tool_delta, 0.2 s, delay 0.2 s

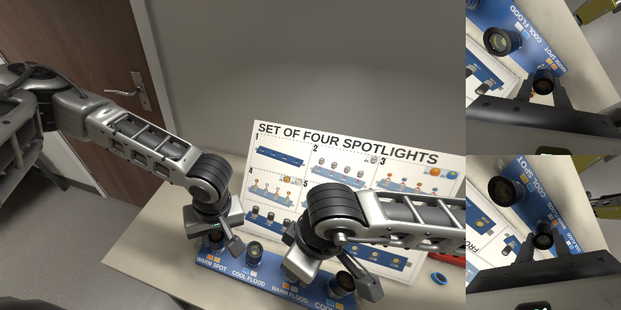R 133 433 134, -1 100 -1, -66 -1 -75, 35. L -38 432 193, 0 100 -1, -96 0 -27, 35. Base. Camera 505, 0 67 74, 100 0 0

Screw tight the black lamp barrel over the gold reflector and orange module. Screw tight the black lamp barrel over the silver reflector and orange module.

R500500500501499603491 L500500500500500603491 B500500500
